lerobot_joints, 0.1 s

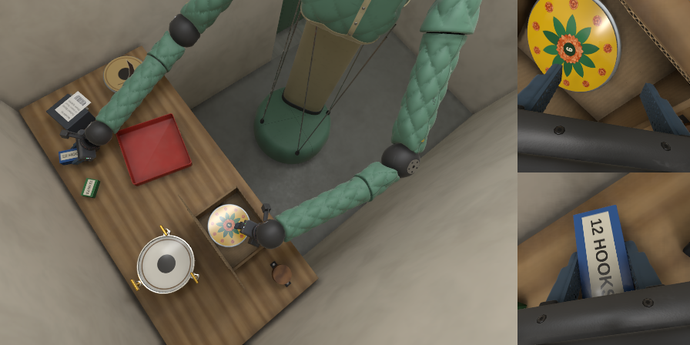R joints 25 32 -7 60 -4 -54 -125, 879 -746 817, 45 -56 -69, -78 -62 0, 50. L joints 48 17 -56 71 58 -81 41, 879 10 891, 1 -27 -96, -1 96 -27, 94. Torso joints 890. Base. Camera 986 -14 2002, -29 -3 -96, -40 91 9
{"right_j1.pos": 24.6, "right_j2.pos": 31.9, "right_j3.pos": -7.3, "right_j4.pos": 60.3, "right_j5.pos": -4.4, "right_j6.pos": -53.6, "right_j7.pos": -124.5, "right_grip.pos": 45, "left_j1.pos": 48.0, "left_j2.pos": 17.1, "left_j3.pos": -55.7, "left_j4.pos": 70.8, "left_j5.pos": 58.3, "left_j6.pos": -81.1, "left_j7.pos": 40.5, "left_grip.pos": 86, "t1.pos": 889.7, "forward.pos": 0.0, "left.pos": 0.0, "turn_left.pos": 0.0}

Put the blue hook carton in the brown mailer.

{"right_j1.pos": 24.5, "right_j2.pos": 32.2, "right_j3.pos": -7.2, "right_j4.pos": 61.2, "right_j5.pos": -3.9, "right_j6.pos": -54.5, "right_j7.pos": -124.9, "right_grip.pos": 41, "left_j1.pos": 47.9, "left_j2.pos": 17.4, "left_j3.pos": -55.2, "left_j4.pos": 71.5, "left_j5.pos": 58.6, "left_j6.pos": -81.2, "left_j7.pos": 41.1, "left_grip.pos": 86, "t1.pos": 889.9, "forward.pos": -0.1, "left.pos": 0.0, "turn_left.pos": 0.0}
